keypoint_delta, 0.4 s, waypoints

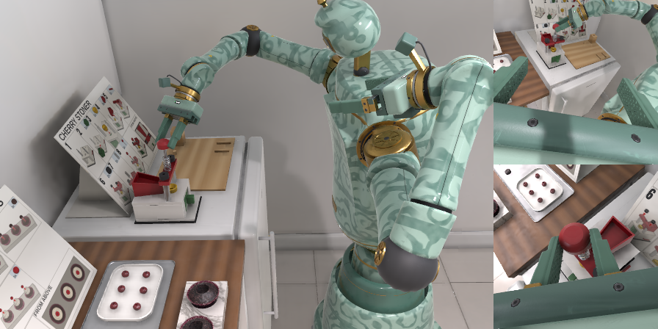R -255 611 1126, -43 64 -64, -83 0 55, 34. L 175 376 830, -69 33 65, 68 -1 73, 110. Base. Camera 831, -4 53 85, 100 7 0

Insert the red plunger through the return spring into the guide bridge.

R501520500492500505508500494 L500500500 B500500500
